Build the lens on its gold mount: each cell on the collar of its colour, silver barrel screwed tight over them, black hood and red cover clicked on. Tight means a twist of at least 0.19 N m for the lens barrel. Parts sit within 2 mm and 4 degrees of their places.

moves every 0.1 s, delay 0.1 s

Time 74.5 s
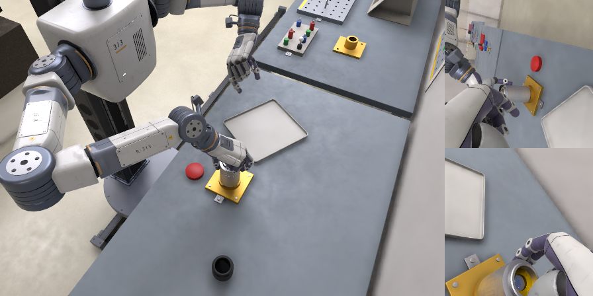C554 R508689371500600500600500493051t515513624i524579625m507580625r490542556l478541551e413633327 L522669434541582459571500571044t515494624i515413625m506456574r490459566l479461560e523657544

R500500500500554500500e538491514
R500500500499556500500
R500500500499557500500
R500500500499557501500e550497527
R500500501500558501500e547483532
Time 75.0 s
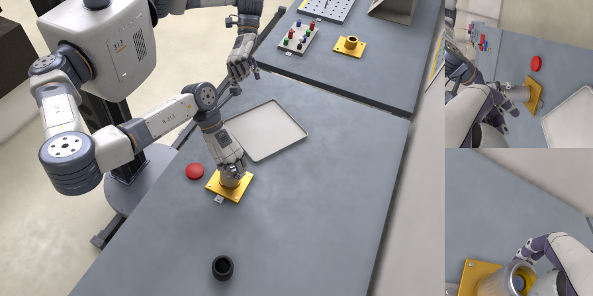C554 R508689371501600500555500417051t515513624i524579625m507579625r490542556l478541551e430630334 L522669434541582459571500571044t515494624i515413625m506456574r490459566l479461560e523658544

R500500501499558501500e543468538
R500500501499557501500t504523496m499489498r500501500l500501500e538460543
R500499500499553501500e531463542
R500499500500544501500e523478532
R501499500500531501500e514489520
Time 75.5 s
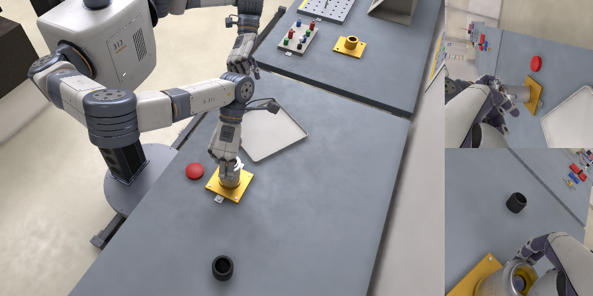C554 R507689371501600499466499406051t515513624i524579625m506579625r490543556l478542551e450617351 L522669434541582459571500571044t515494624i515413625m506456574r490459566l479461560e523657544

R501499500500516501500
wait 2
Rt503519497i499491499m500491498
Rt501507500i499496500m500496500
Rt500499500i500501500m500501500
R500500500501497501500t500497500i500503500m500503500
R500500500501488501500t501496500i500505500m500505500
